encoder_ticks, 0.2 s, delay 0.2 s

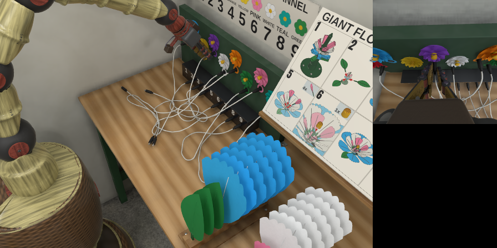R joints -10 7 29 86 -9 22 12, 753 118 183, 59 5 -81, 9 -100 1, 11. Torso joints 67. Camera 179 -831 919, 32 63 -71, 88 -48 -4
1930,2133,2373,3031,1949,2293,2184,11,67

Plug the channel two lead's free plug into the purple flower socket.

1928,2133,2384,3029,1914,2262,2224,1,67
